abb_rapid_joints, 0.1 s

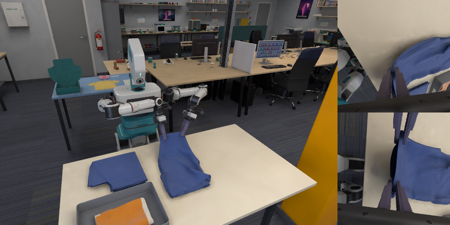R joints 105 -1 -90 109 -92 85 22, 339 99 854, 26 11 -96, 97 -5 26, 11. L joints 68 92 -60 136 -73 65 -51, 345 231 855, 23 -48 -85, 97 0 26, 11. Torso joints 215. Base. Camera 1405 -305 1635, -82 34 -46, 37 93 1
T_ROB_R: MoveAbsJ [105.1,-0.6,-89.6,108.6,-92.0,84.7,22.1], vmax, fine, tool0;
T_ROB_R: g_MoveTo 11.3;
T_ROB_L: MoveAbsJ [67.8,91.6,-59.8,136.2,-72.5,65.2,-50.9], vmax, fine, tool0;
T_ROB_L: g_MoveTo 10.5;
Set_torso [215.3];
Set_base [0.0,0.0,0.0];

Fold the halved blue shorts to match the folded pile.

T_ROB_R: MoveAbsJ [107.5,-0.8,-86.9,109.1,-89.8,86.8,22.4], vmax, fine, tool0;
T_ROB_R: g_MoveTo 5.9;
T_ROB_L: MoveAbsJ [70.2,93.2,-56.8,137.5,-69.2,67.4,-49.5], vmax, fine, tool0;
T_ROB_L: g_MoveTo 5.3;
